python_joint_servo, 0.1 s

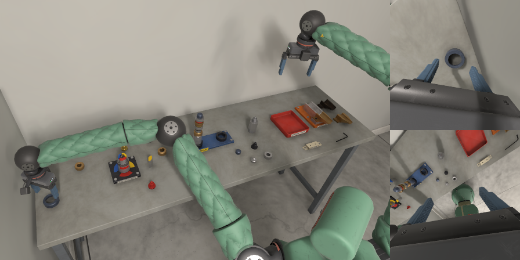R joints 154 9 -127 69 -26 100 -136, 696 30 457, 0 0 -100, 0 -100 0, 110. L joints 125 28 87 79 58 83 57, 349 1022 73, 1 0 -100, 30 96 0, 74. Torso joints 401. Base. Camera -327 516 1078, 72 -7 -69, -3 -100 7
right.servo_j([2.692, 0.162, -2.210, 1.204, -0.461, 1.751, -2.376])
right.gripper.move(0.110)
left.servo_j([2.176, 0.492, 1.520, 1.383, 1.016, 1.443, 0.988])
left.gripper.move(0.074)
torso.move(0.401)
base.move(0.000, 0.000, 0.000)

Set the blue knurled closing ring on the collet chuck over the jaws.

left.servo_j([2.164, 0.494, 1.530, 1.389, 1.022, 1.432, 0.985])
